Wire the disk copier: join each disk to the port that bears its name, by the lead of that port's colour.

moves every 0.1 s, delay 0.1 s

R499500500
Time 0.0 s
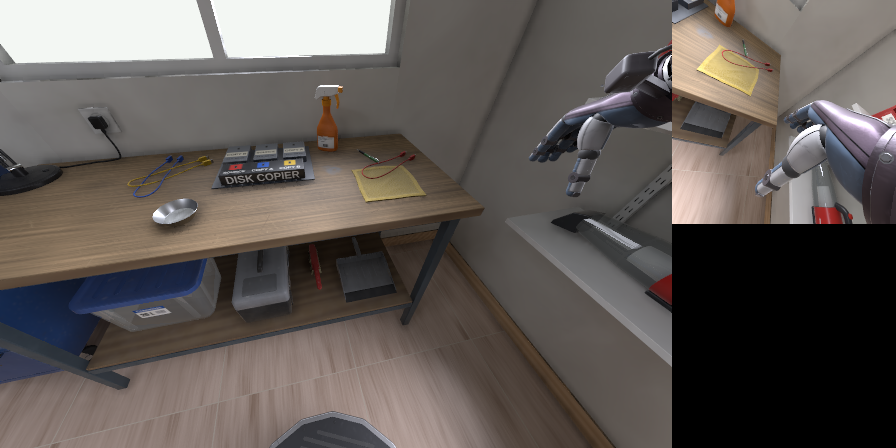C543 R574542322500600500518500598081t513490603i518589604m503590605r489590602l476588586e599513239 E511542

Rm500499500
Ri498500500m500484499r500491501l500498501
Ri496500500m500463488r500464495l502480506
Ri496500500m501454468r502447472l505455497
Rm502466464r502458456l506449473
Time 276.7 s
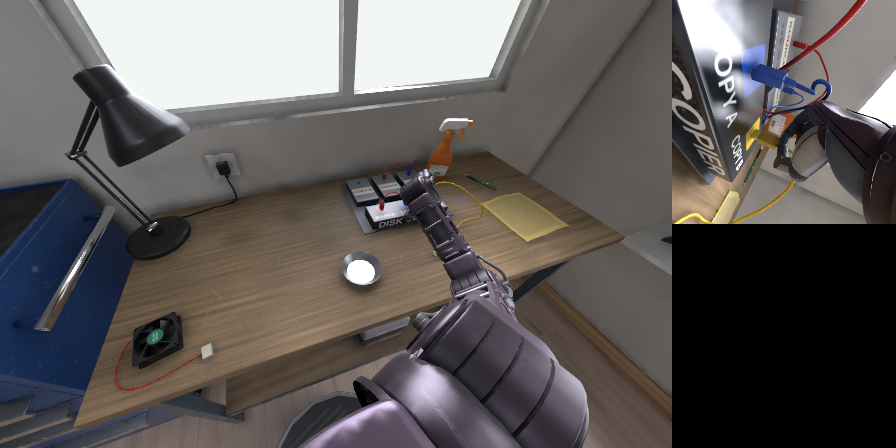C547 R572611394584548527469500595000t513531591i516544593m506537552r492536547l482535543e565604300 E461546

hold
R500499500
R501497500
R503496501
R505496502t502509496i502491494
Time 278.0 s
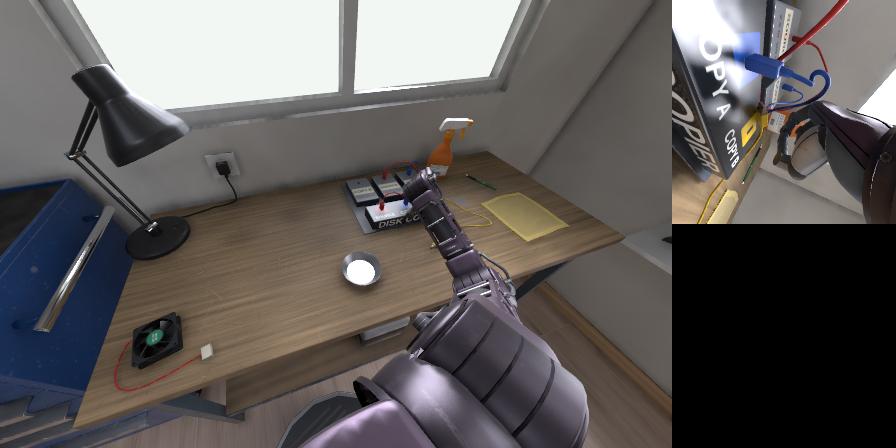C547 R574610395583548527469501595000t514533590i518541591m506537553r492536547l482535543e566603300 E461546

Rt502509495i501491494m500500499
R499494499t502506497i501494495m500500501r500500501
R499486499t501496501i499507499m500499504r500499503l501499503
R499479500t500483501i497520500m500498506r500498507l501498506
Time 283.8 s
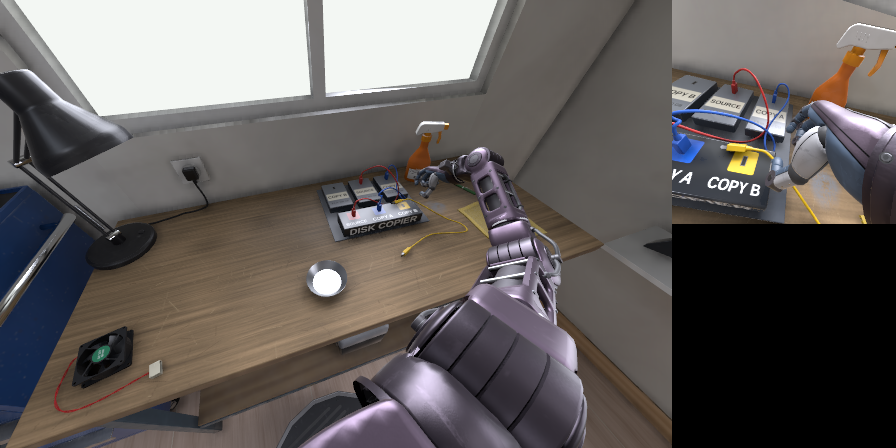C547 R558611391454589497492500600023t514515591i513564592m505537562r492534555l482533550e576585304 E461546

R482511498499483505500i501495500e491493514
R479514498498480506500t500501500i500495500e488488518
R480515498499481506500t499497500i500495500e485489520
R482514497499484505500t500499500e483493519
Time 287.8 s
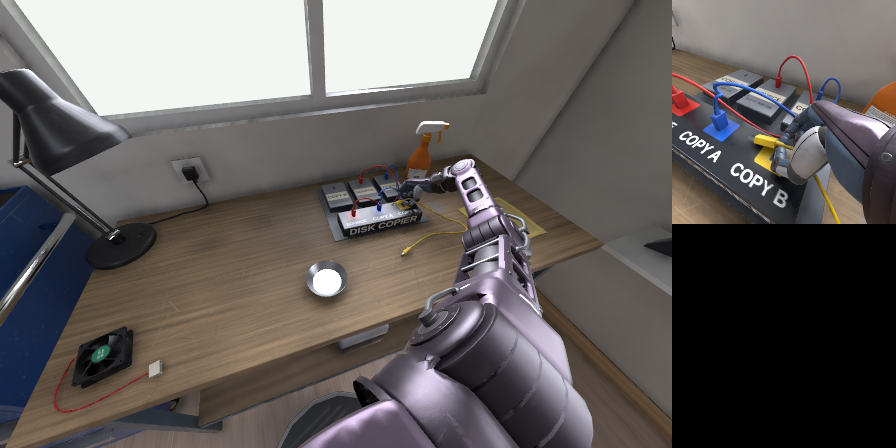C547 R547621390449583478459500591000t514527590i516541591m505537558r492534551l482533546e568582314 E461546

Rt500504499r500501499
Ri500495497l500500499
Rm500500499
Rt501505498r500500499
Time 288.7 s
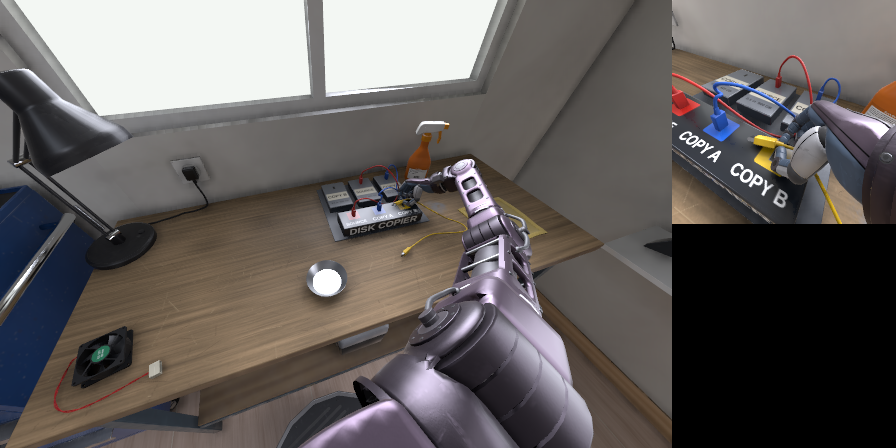C547 R547621390449583478459500591000t514527590i516541591m505537555r492535549l482535544e568582314 E461546

Rt501506498
Rm500501499r499501499
hold
R499496499t501507497i501493495
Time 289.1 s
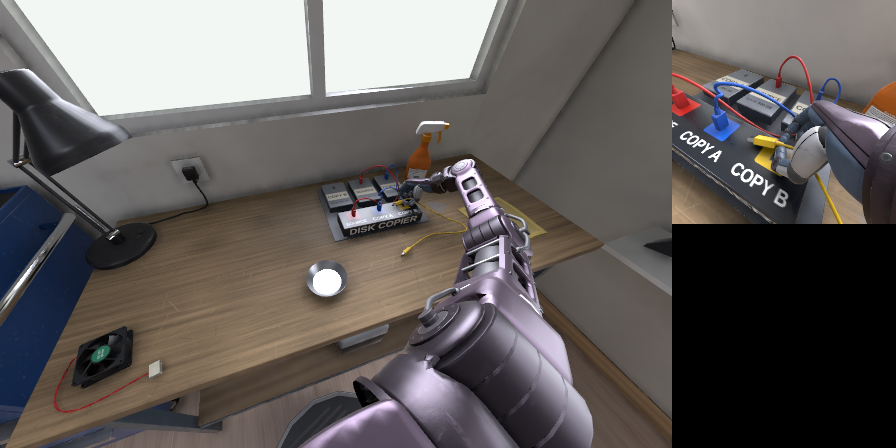C547 R547621389449583478459500591000t514528590i516541591m505538554r491536548l482535544e568582314 E461546

R499485498t501509496i502491494l500500499e507490499
R499475498502500499500t501510496m500500499r500500499e513486495
R499475497510498496500e520490487
R498483496518495494500i502491494
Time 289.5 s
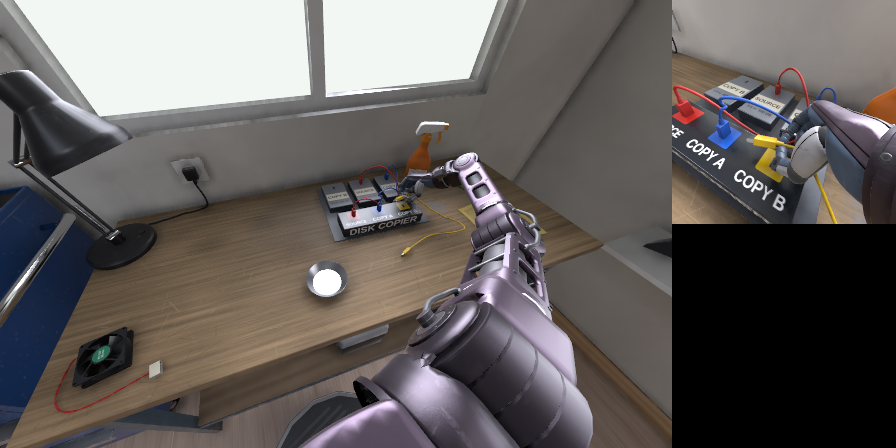C547 R547615389451585481459496591000t514528590i516540591m505538553r491536547l481535543e573579311 E461546

R498488496522494491500
R499491496523495490500
R499492496523495488500
R499493496522496487500
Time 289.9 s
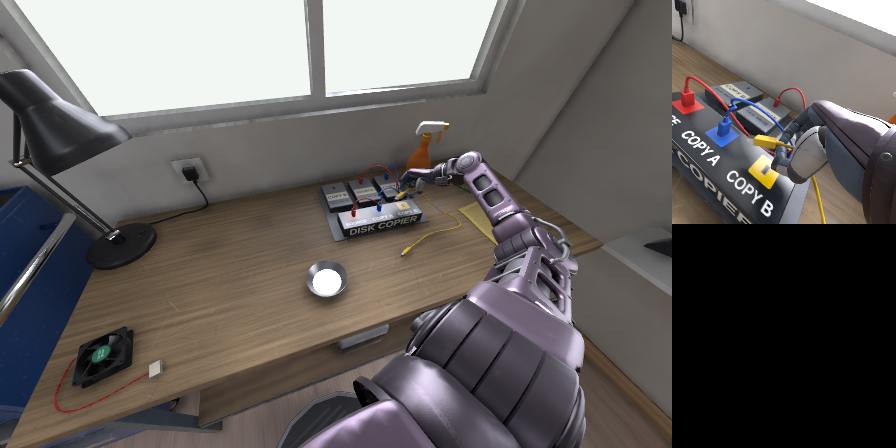C547 R547611389464593506450475583000t514528590i516540591m505538553r491536547l481535543e580582302 E461546

R498493496521496486500
R498494496520497485500
R498495496520497484500
R498495497519498483500
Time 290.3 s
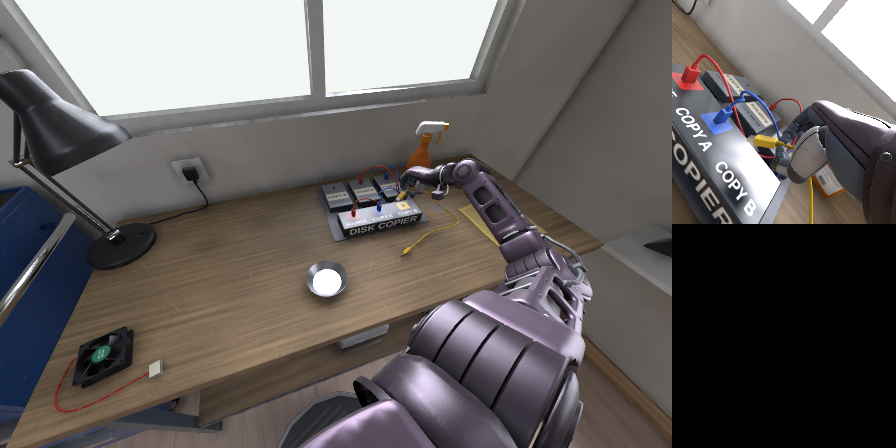C547 R548609389482593531440464572000t514528590i516540591m505538553r491536547l481535543e582586295 E461546

R497495497518498483500
R497495497517499482500
R497495497516499480500
R498496497515500479500
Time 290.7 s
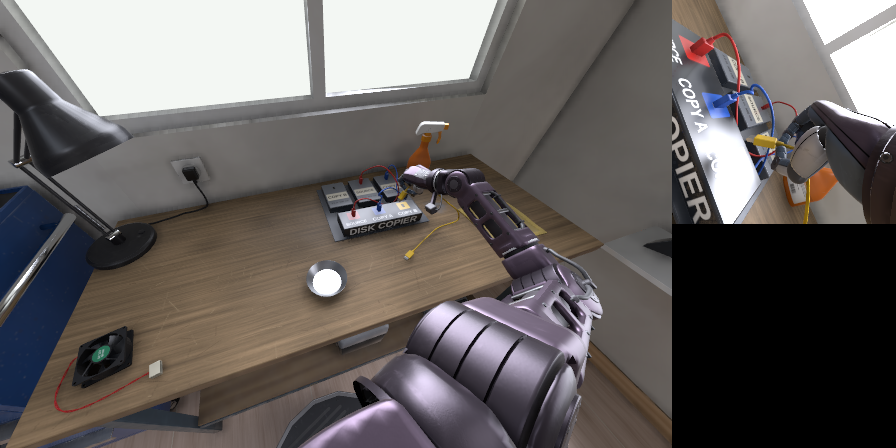C547 R548607388504585553430465562000t514528590i516540591m505538553r491536547l481535543e584589290 E461546

R498496498515500479500
R498496498514501479500
R498496498512501478500
R498497498511502477500
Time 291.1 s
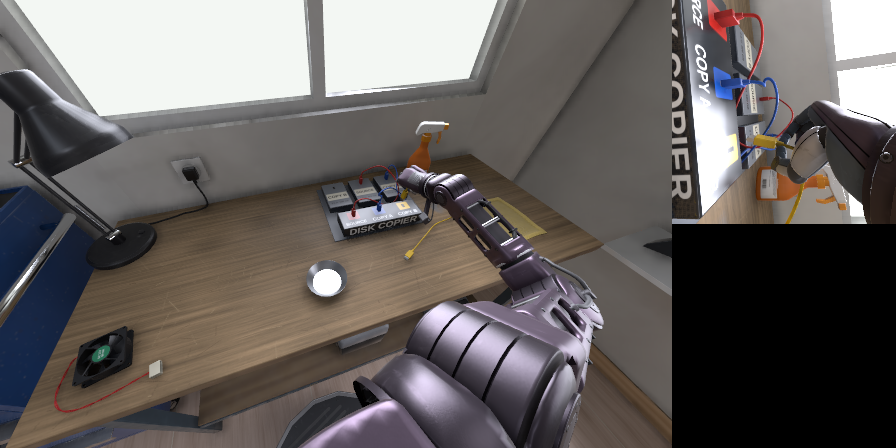C547 R548604388527569568421475556000t514528590i516540591m505538553r491536547l481535543e583592288 E461546

R499501498510502478500
R499505499508502481500
R499512499505501488500
R499514500502501494500
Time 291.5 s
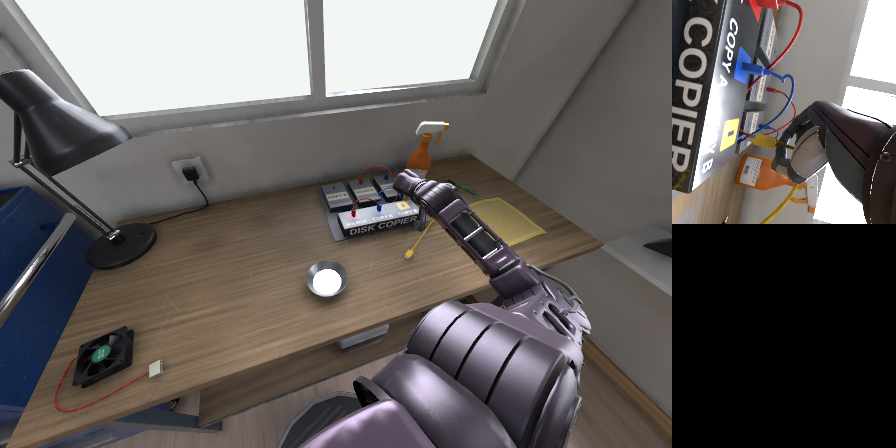C547 R549606388544552574418489556000t514528590i516540591m505538553r491536547l481535543e581596287 E461546

R499510500
hold
R499500499
hold
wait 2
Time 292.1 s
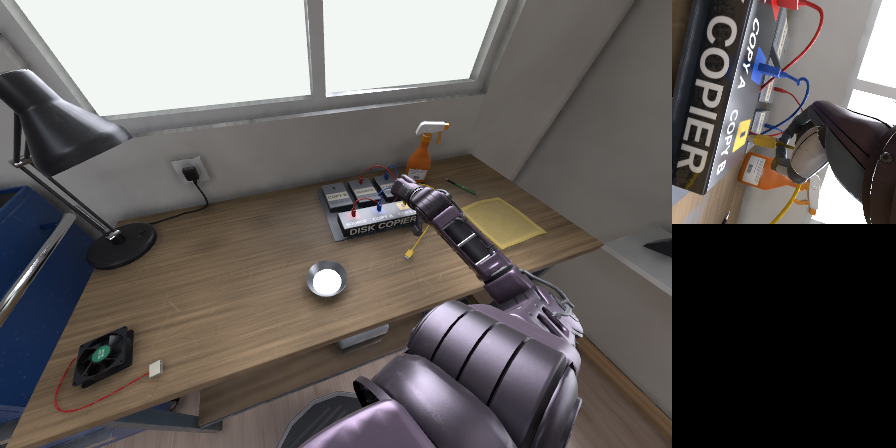C547 R549609388545551573418490557000t514528590i516540591m505538553r491536547l481535543e580598286 E461546

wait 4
R499499501
hold
hold
hold
R500501500501501503500
R501503500502503505500
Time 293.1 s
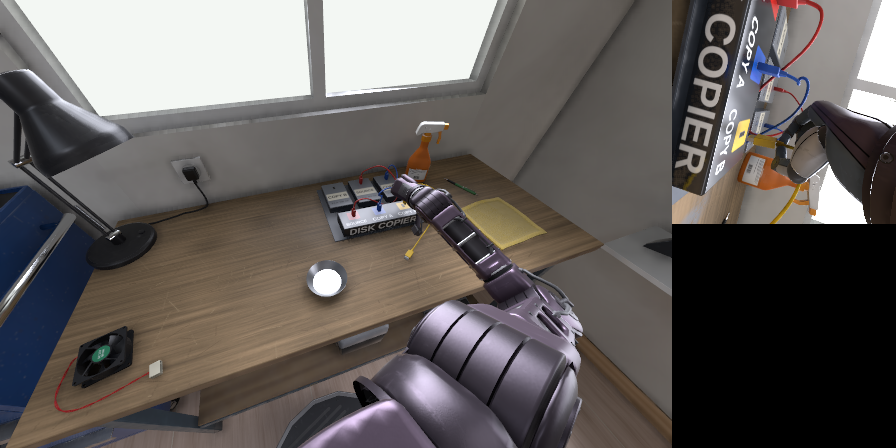C547 R549609388545551573418490557000t514528590i516540591m505538553r491536547l481535543e580598286 E461546

R501504501502504505500
R500504501502503504500
R499504500501502503500
R499505499
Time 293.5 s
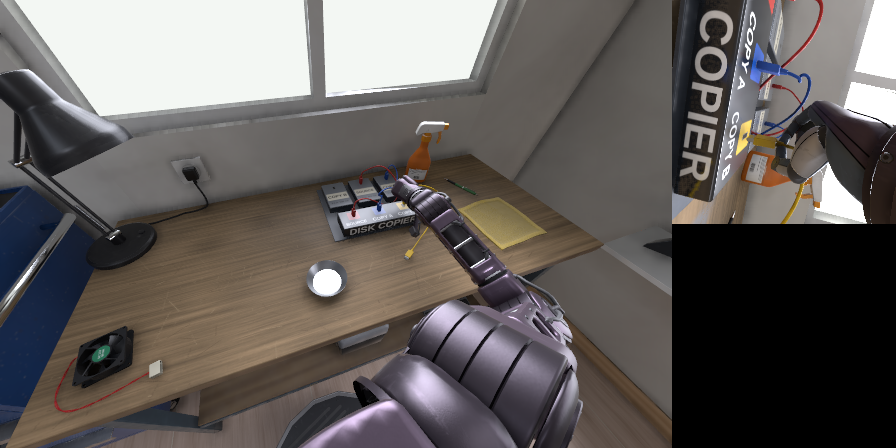C547 R549610389545552573422483560000t514528590i516540591m505538553r491536547l481535543e577602285 E461546

R500505499
R500504500
R499504500
R499503500t501511495i502490493
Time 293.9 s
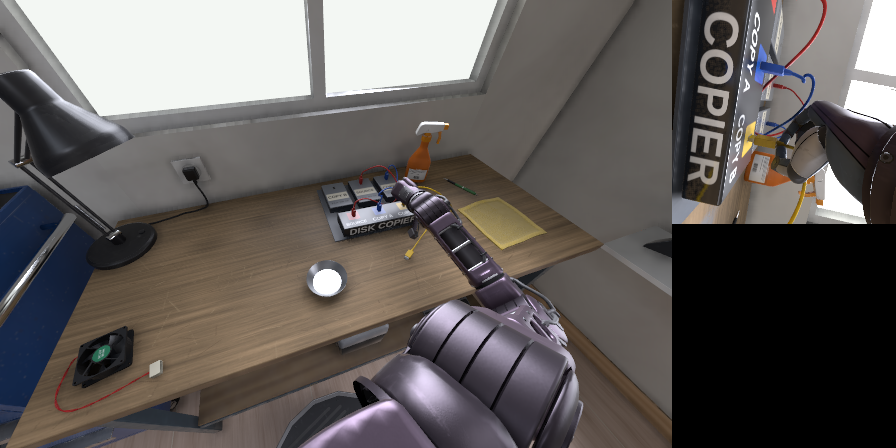C547 R549612389544552573422482560000t514528590i516541591m505538553r491536547l481535543e577603285 E461546

hold
hold
hold
R500505499
R499507498
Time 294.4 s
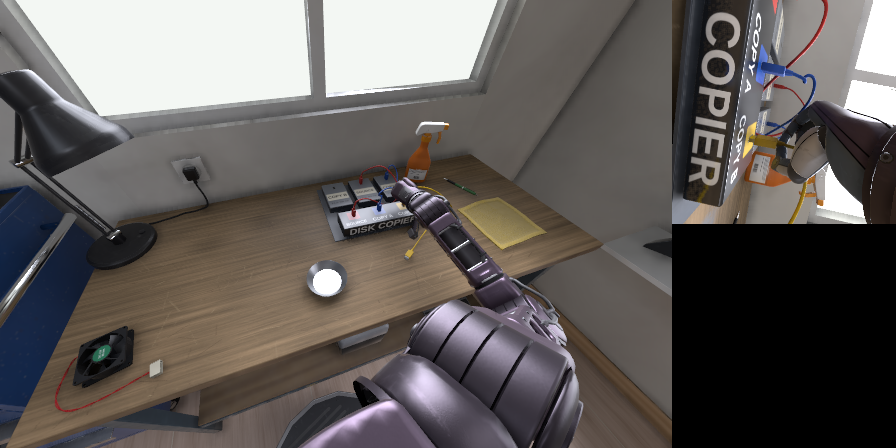C547 R549612389544552573422482560000t514528590i517541591m505538553r491536547l481535543e577603285 E461546

R499509498
R499511499
R500510500
hold
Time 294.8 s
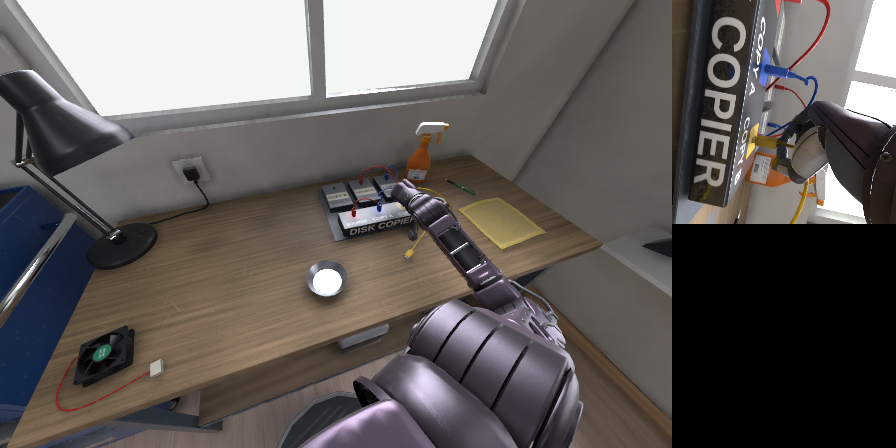C547 R549613389544552573422482560000t514529589i517541591m505538553r491536547l481535543e576604285 E461546

hold
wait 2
R501512501
R502514501
R502514501
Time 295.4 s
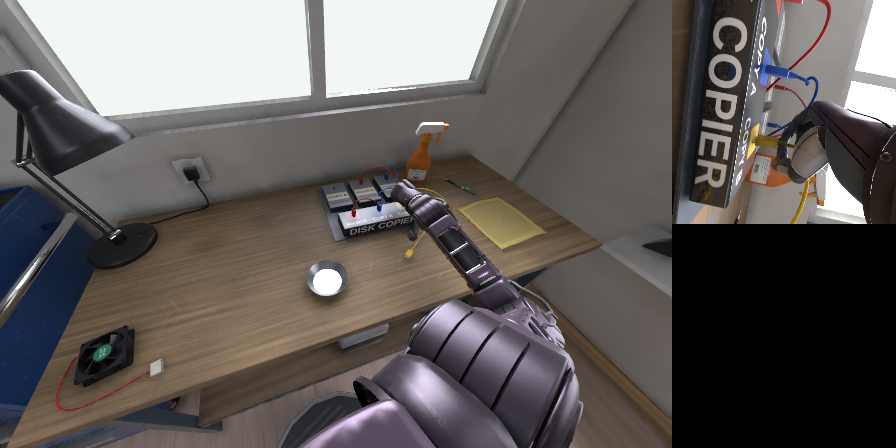C547 R549614389544552573422482560000t513529589i516541591m505538553r491536547l481535543e576604285 E461546

R501515499
hold
R500516500
hold
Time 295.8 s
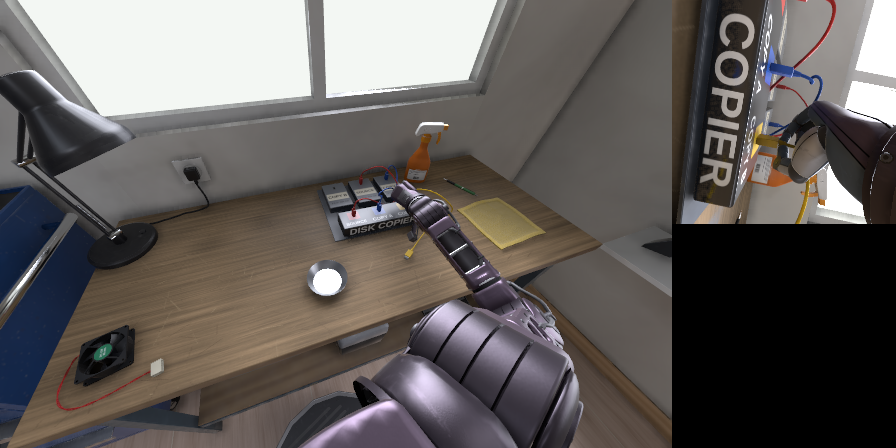C547 R550614390544551574422481560000t513530589i516542590m505538553r491536547l481535543e576604285 E461546

hold
hold
R500513500t503507497i502492495
R500510499t501498502i499504500m500499504r500500501l501499503
R500509500t501488503i498519502m500497505r500498506l501498504
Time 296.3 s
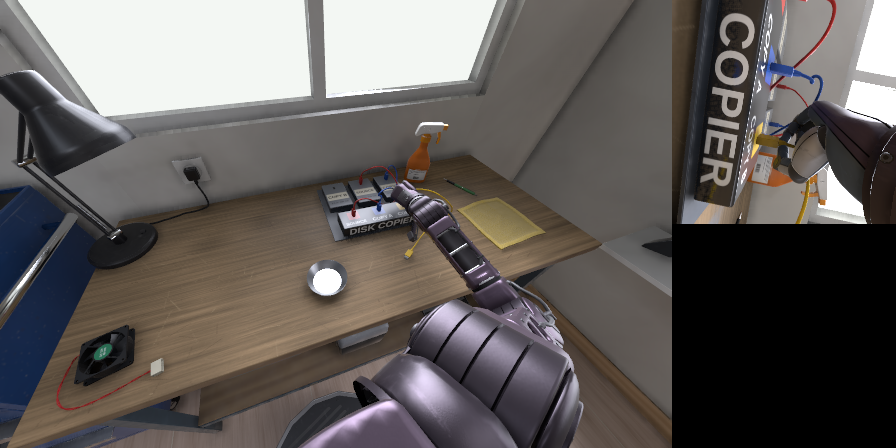C547 R550614390544552573422482560000t513530589i516543590m505537554r491536547l481534544e576604285 E461546

R499508500t500484502i497523502m500499505r500498507
R498506500t500486500i497523502m500500503
R497498498i499510500m500501506r500500504l500500501
R493496490i500502499m500501507l500500501
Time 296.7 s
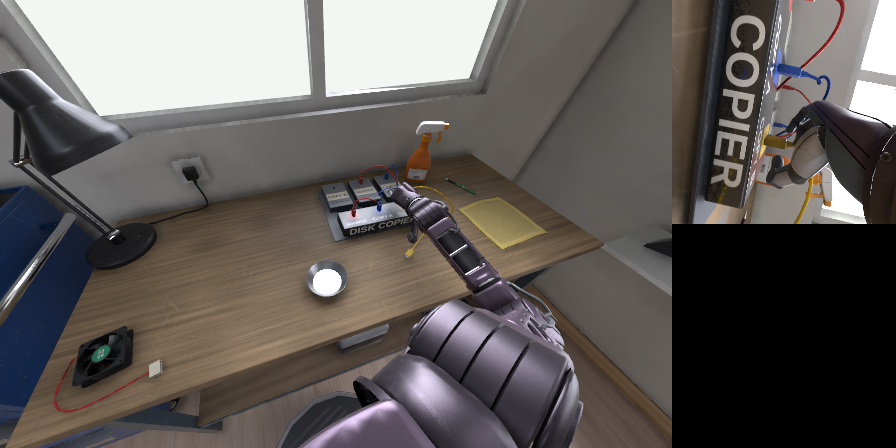C547 R549616388544553572422483560025t513514591i513568591m505536559r491534554l482533547e576604284 E461546

R489494482i500498500m500502506l500500501
R486488477m500501502l500500501
R485481477m500500499l501500501
R488478483m500499498l501500501
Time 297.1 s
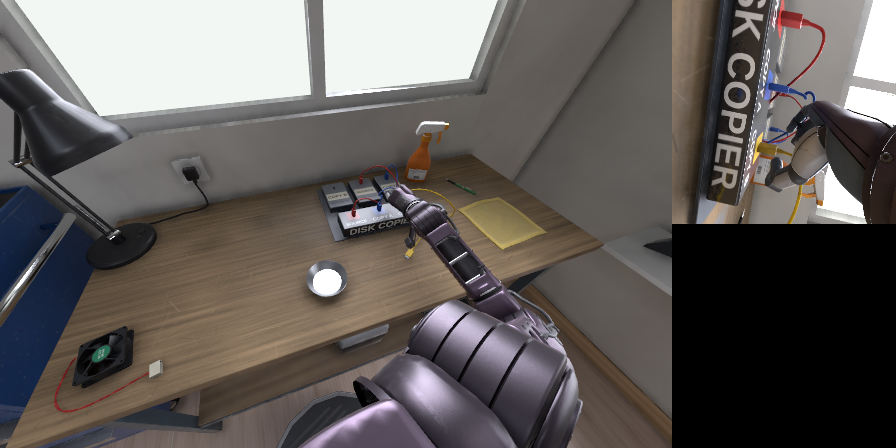C547 R545611381544552573422483560026t514513591i513566591m505537564r491534556l482533549e576606279 E461546

R493479490r500500499l501500501
R496487495l500500501
R498495498
hold
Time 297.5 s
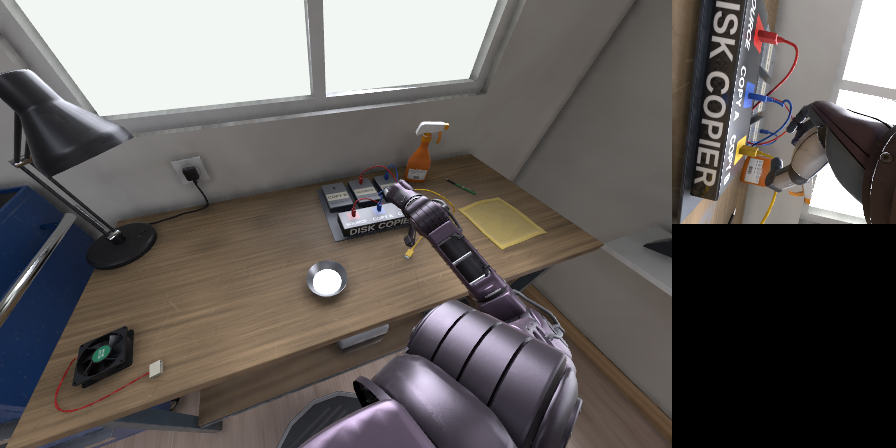C547 R543606378545553572422483560026t514513591i513566591m505536563r491534555l482533550e577605280 E461546

hold
hold
R497486497
R497474494500499501500
R501470487497495509500
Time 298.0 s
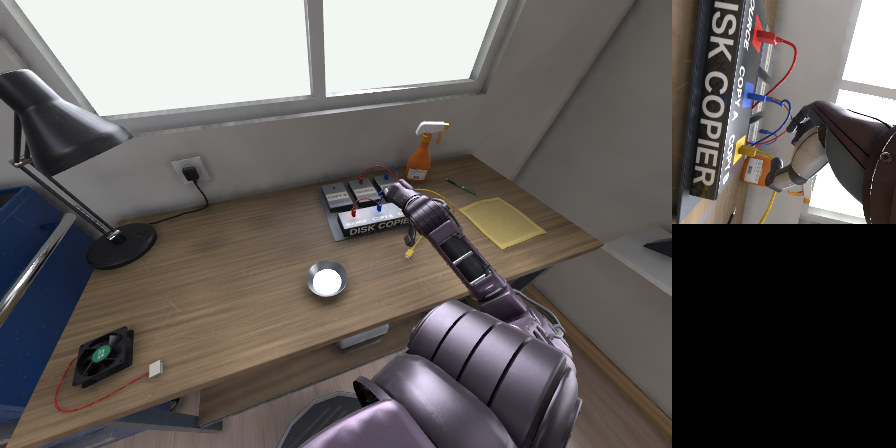C547 R543603377544553573422482560026t514513591i513566591m505536563r491534555l482533550e578603281 E461546

R506476482492490517500
R510484479489487522500
R513492478487487523500
R514498480484488523500
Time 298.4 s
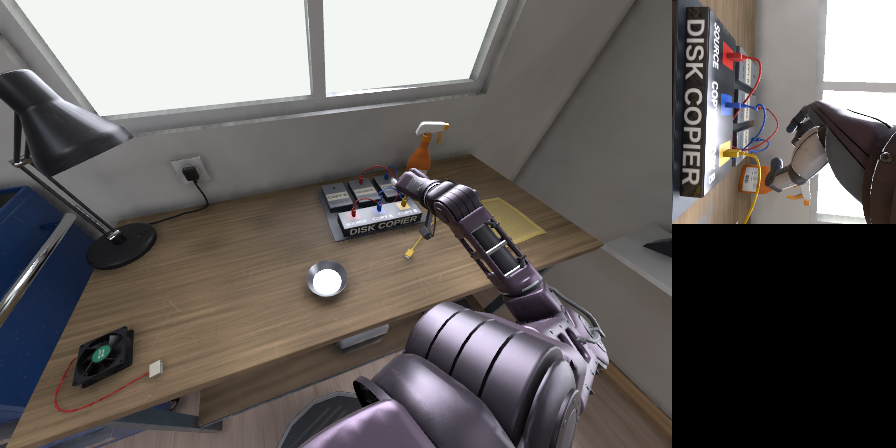C547 R545595370521568570420471552026t514513591i513566591m505536563r491534555l482533550e587595274 E461546

R513500482482488522500e511487488
R511504485480488520500
R509508486479487519500
R507512489477488517500
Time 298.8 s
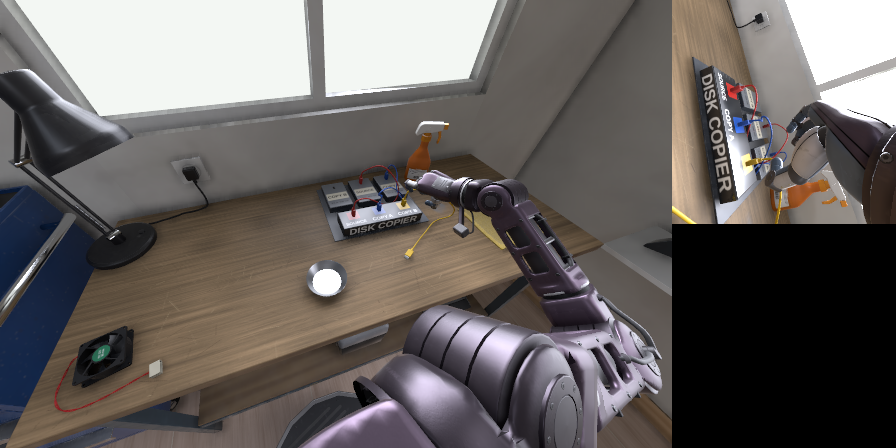C547 R550596363489585552422461548026t514513591i513566591m505536563r491534555l482533550e590591272 E461546

R506516492475488515500
R504519495473489512500
R503521497472490510500e502479527
R502524498471490507500e502471530
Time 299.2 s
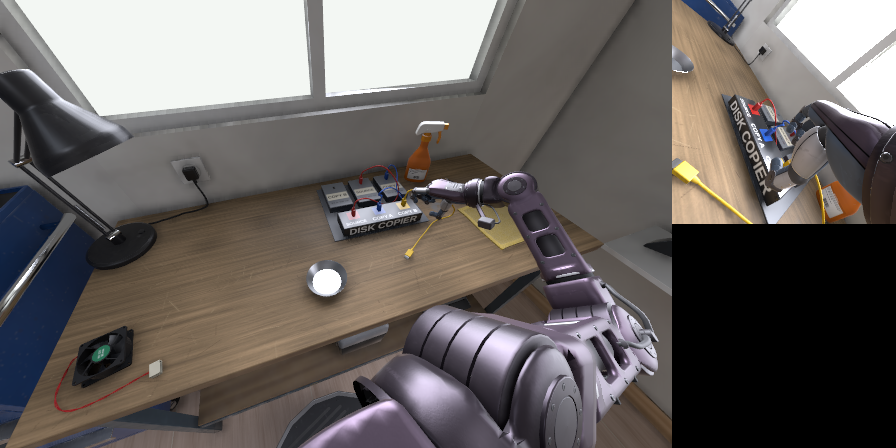C547 R552603359466593517422462549026t514513591i513566591m505536563r491534555l482533550e590586280 E461546

R501526498472490504500e500466534
R500528497473492501500e495471536
R499529497476493498500e491475534
R498526496484496498500e493480525
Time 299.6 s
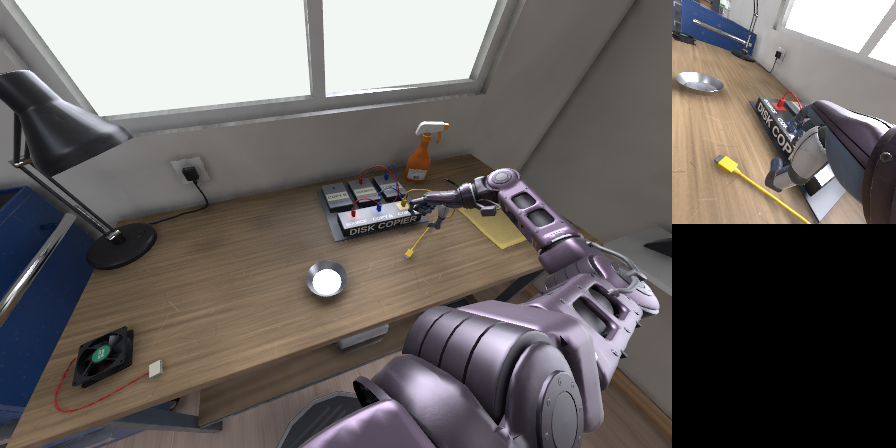C547 R552614357462590477417477551026t514513591i513566591m505536563r491534555l482533550e589575293 E461546

R497521495492498498500
R498513495
hold
hold
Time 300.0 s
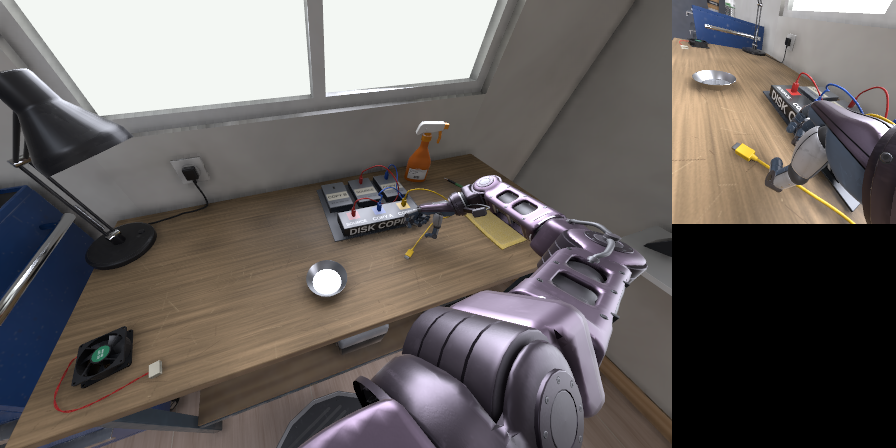C547 R552621355464587466415485550026t514513591i513566591m505536563r491534555l482533550e588572296 E461546

hold
hold
R496507494497503497500t501511500i501490500
R494514488494507494500t500508498i501492498m500500499r500500499
R493520483492509493500t500502500i500497500r500500501
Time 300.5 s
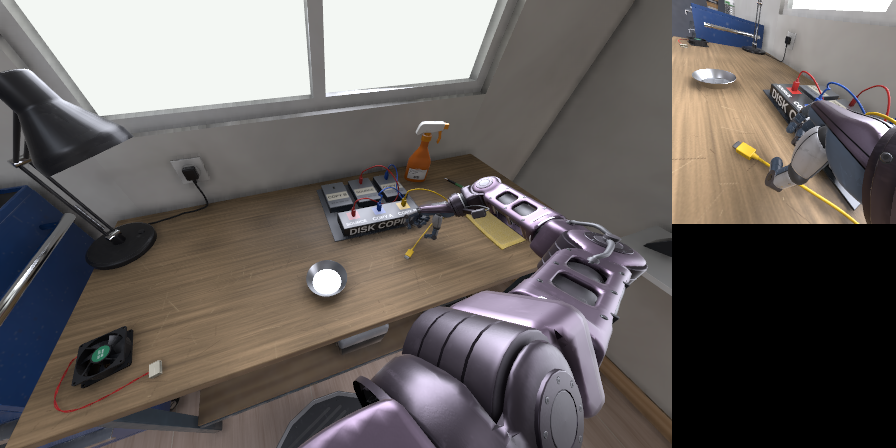C547 R551623354466587465416488553018t514518591i514560591m505536563r491534555l482533550e589572294 E461546

R494522483492509493500t500504499i500496499r501500500
R494521487495506495500t501511496i503485494m500500498r500500498l500500499e502509490
R496518492t500502500i500497501m500500501r500501500l501500500e499511495
R497511497t500501500i500499501m500500501r500500501e498508499
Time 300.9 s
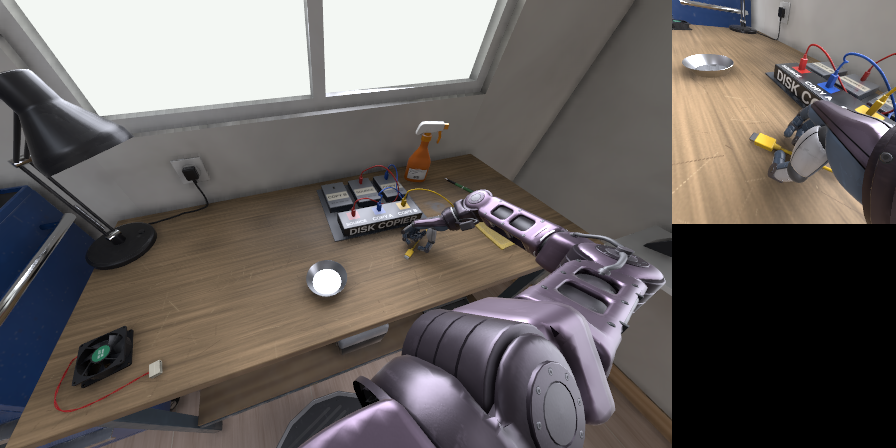C547 R549631348469587461421500562004t514526588i516550588m505536561r492534554l482533549e590575290 E461546

Rt500497502i498506503l500500501e499502501
hold
Rt500497503i499505502
Rt500496503
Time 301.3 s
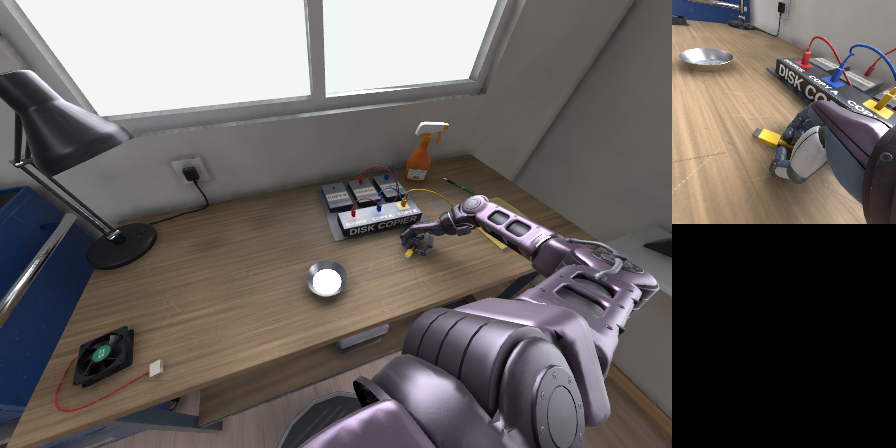C547 R549633348469587461421499562007t515526589i515553590m505536562r492534556l482533550e590576290 E461546

R499503499499500499500t500502502i500497502
hold
Ri500496501
R499504498t499503500i500496500
